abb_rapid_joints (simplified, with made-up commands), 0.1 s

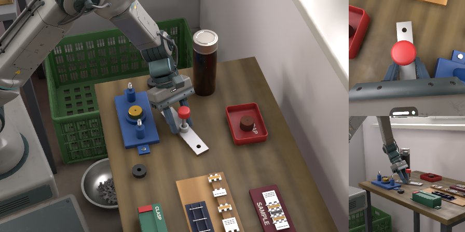R joints 11 39 18 116 -65 47 -39, 526 -79 17, 7 -50 -86, -99 -14 0, 36. Torso joints 431. Base. Camera 102 -978 1180, 27 60 -75, 90 -43 -2
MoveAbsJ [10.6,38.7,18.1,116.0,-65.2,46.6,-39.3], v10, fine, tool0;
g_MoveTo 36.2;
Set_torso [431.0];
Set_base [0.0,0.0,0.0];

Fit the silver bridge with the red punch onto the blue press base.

MoveAbsJ [11.0,37.5,18.6,116.2,-64.2,47.1,-40.5], v50, fine, tool0;
g_MoveTo 0.0;
Set_base [0.1,0.0,0.0];
